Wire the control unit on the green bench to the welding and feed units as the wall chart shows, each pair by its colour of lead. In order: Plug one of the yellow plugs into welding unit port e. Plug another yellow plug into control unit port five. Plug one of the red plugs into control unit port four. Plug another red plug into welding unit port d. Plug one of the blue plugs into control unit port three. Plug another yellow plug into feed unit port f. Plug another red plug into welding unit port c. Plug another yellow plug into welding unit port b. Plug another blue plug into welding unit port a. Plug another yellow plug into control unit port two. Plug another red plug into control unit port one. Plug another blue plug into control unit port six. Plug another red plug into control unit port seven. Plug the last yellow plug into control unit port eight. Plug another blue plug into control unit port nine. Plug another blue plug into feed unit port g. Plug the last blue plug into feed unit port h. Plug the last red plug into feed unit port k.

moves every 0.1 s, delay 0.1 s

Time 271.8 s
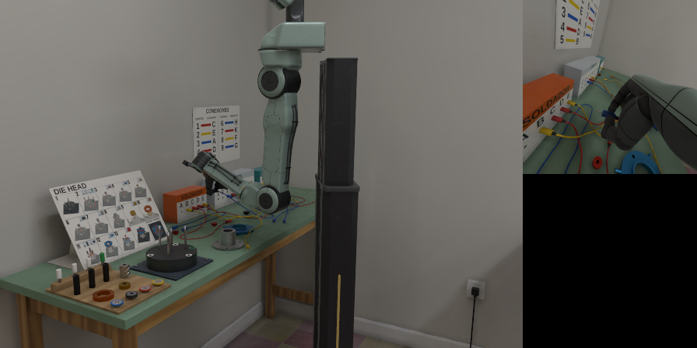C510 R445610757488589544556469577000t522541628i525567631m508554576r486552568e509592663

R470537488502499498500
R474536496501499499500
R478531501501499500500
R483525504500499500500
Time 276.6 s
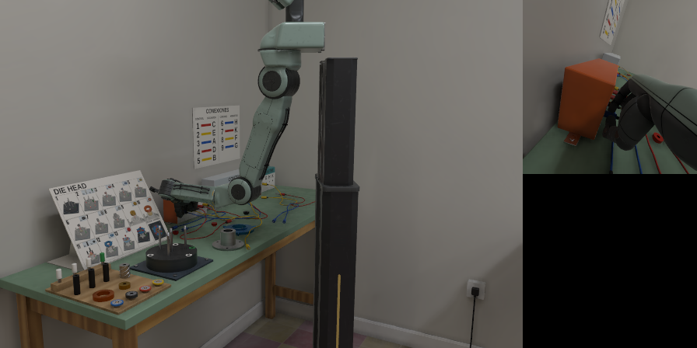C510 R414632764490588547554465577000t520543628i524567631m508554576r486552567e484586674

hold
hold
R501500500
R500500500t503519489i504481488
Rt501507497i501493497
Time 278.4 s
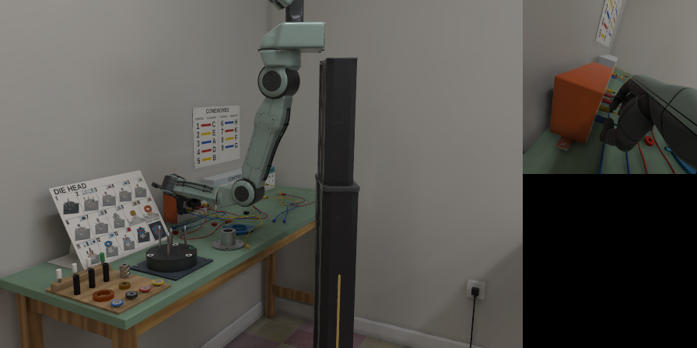C510 R419625761490588546554466577009t522536629i523577630m508553589r487548579e489588672

R511488493
hold
hold
R499500501
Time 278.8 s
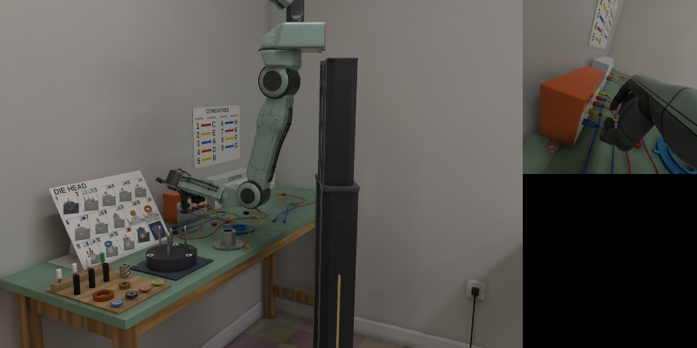C510 R422622760490588546554466577009t522537628i523577630m508553589r487548580e492589670

hold
hold
R510500492499498500500t500499500
R519501485498495500500
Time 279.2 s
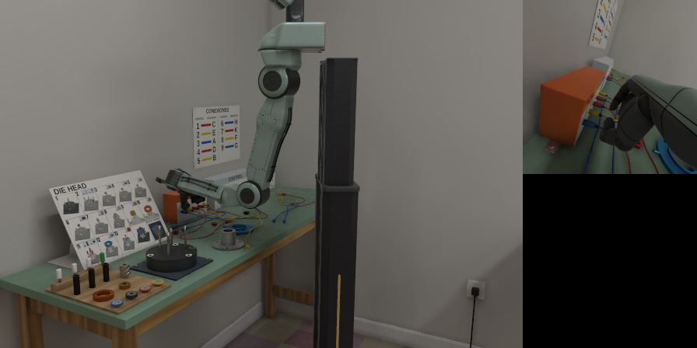C510 R423622758490588546553466578009t522537628i523577630m508553589r487548580e494590669

R522501484498489500500
R520500486497484500500
R518500489496482500500
R516501491496482500500
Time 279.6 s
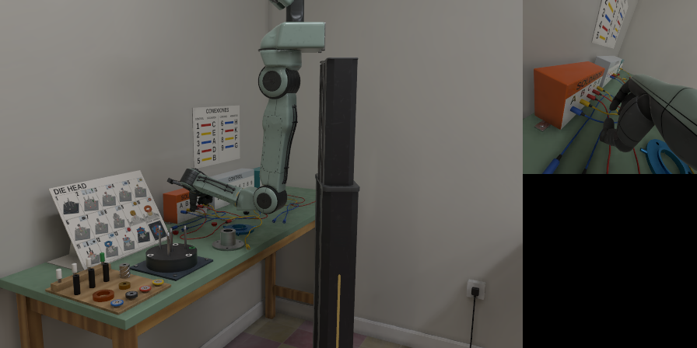C510 R432622752481590538535470589010t522536628i523577630m508553589r487548580e511592661

R514501491496482499500
R513500491496482499500
R513500491496482499500
R513501492496482499500
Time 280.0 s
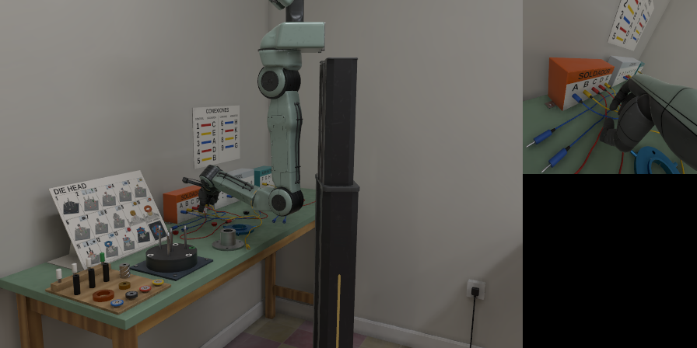C510 R437623747473593526508476597010t522536628i523577630m508553589r487548580e523591653

R512501493496483499500
R511500493497483498500
R510500493497484498500
R510500493497484498500
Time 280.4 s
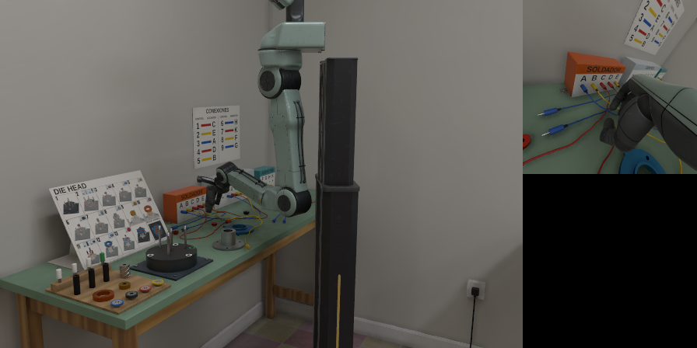C510 R442623744471595513482481597010t522536628i523577630m508553589r487548580e527590646

R510500494497484498500
R510500494497484498500
R510501493497483497500
R510500493498483497500
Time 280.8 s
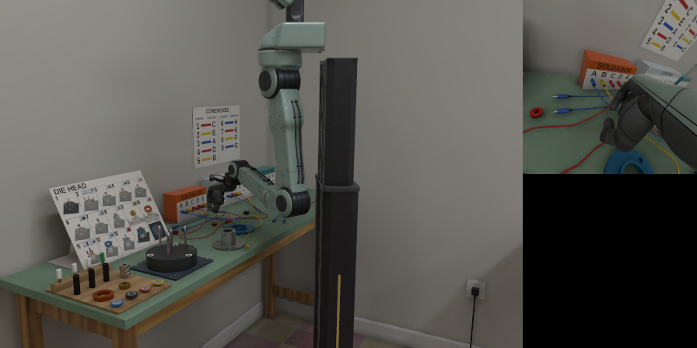C510 R447623740473596502458486590010t522536628i523577630m508553589r487548580e525590643

R510500492498482497500
R510500492498482496500
R511500492498482496500
R511500491498481496500
